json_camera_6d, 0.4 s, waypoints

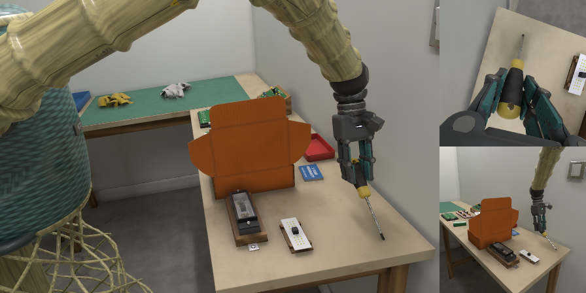R 334 64 831, 15 97 17, -98 16 -7, 31. Camera 549, -12 -90 -42
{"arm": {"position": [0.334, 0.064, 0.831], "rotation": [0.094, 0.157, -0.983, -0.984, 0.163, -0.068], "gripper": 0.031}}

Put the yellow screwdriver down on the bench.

{"arm": {"position": [0.337, 0.099, 0.873], "rotation": [0.120, 0.334, -0.935, -0.984, 0.165, -0.067], "gripper": 0.027}}
